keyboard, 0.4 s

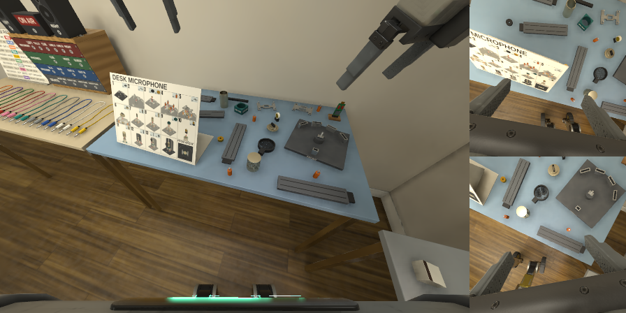R 248 124 298, -12 95 29, 93 0 38, 110. L -199 83 488, 6 96 29, 98 0 -21, 110. Base. Head 0 50. Camera 534, 0 77 64, 100 0 0

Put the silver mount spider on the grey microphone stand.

B 57 -1 -3.1
